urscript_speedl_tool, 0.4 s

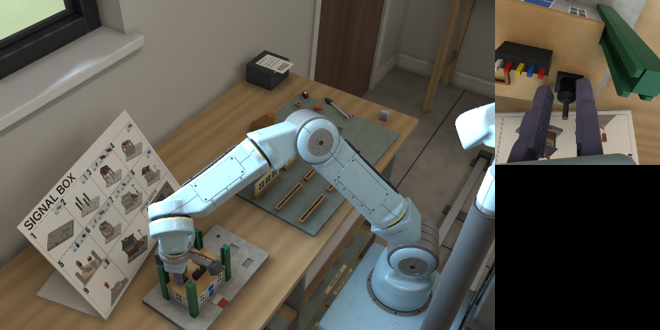R -154 963 675, 0 100 0, -17 0 -99, 23. Base. Camera 1062, 0 68 73, 100 0 0

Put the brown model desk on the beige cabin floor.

speedl(in_tool([0.001, 0.001, -0.039, 0.00, 0.00, 0.00]), a=5)
rq_move(172)
set_base([0.000, 0.000, 0.000])
